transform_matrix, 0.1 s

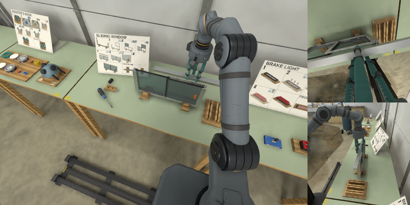R 641 192 280, 1 1 -100, 51 -86 0, 44. Base. Camera 9 189 880, 54 20 -82, 34 -94 0
matrix: 0.859 0.513 0.005 0.641 0.513 -0.859 0.007 0.192 0.008 -0.003 -1.000 0.280; gripper: 0.044
base: 0.000 0.000 0.000

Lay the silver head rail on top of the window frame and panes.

matrix: 0.859 0.513 0.008 0.639 0.513 -0.859 -0.002 0.194 0.006 0.006 -1.000 0.281; gripper: 0.035
base: 0.000 0.031 0.000
